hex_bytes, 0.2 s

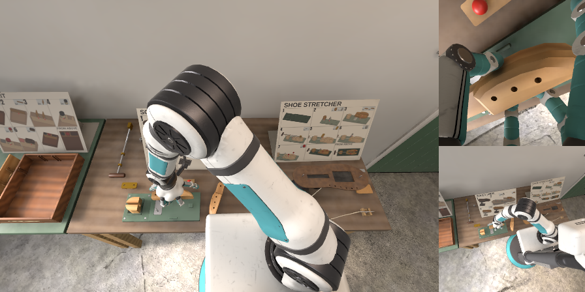R -180 838 299, -2 100 6, 7 6 -100, 38, tips 0 -29 147, 89 -29 145, 16 21 146, -16 21 146, -95 -30 143. Base. Camera 917, 0 84 54, 100 0 0

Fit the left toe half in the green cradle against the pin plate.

80180980280C8037FDD9C800800800800800800800800800800800800800800800800800800
